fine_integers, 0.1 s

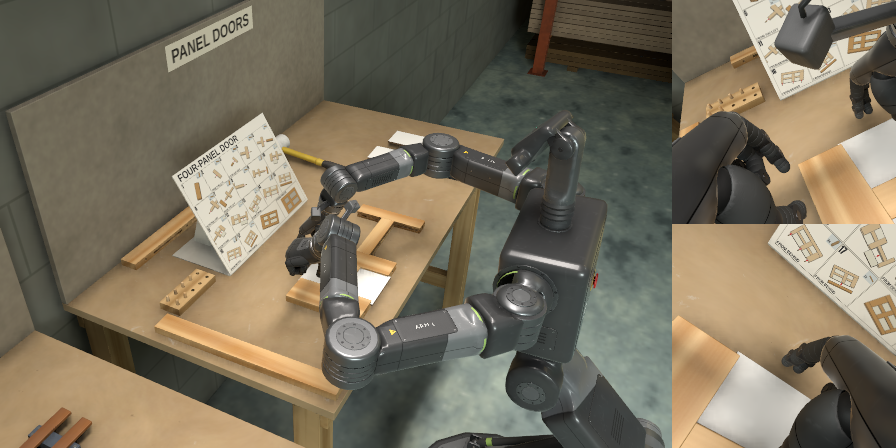R 558 -17 67, -31 1 -95, 95 -1 -31, 96, tips 15 -13 123, 24 104 125, 6 106 126, -10 40 66, -21 40 59. L 514 125 134, 1 -29 -96, -100 1 -1, 17, tips 15 -24 124, 15 -69 125, 6 -43 74, -10 -41 66, -22 -39 59. Base. Camera -62 1194 1100, 36 -74 -57, -90 -44 1
55754,-1661,6711,-20610,-20377,3205,9600,1481,-1276,12281,2368,10371,12485,625,10608,12570,-1000,4027,6577,-2109,3952,5931,51425,12531,13415,20541,-20830,3139,1662,1459,-2445,12423,1524,-6910,12490,584,-4304,7394,-972,-4056,6554,-2167,-3892,5921,0,0,0

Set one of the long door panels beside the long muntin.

55961,-1684,8405,-20609,-20370,3208,9600,1486,-1283,12312,2360,10607,12403,625,10644,12565,-1004,4033,6595,-2107,3978,5918,51431,12529,13405,20544,-20843,3138,1642,1471,-2422,12425,1506,-6889,12483,570,-4315,7417,-972,-4058,6564,-2144,-3895,5906,-1,1,-2
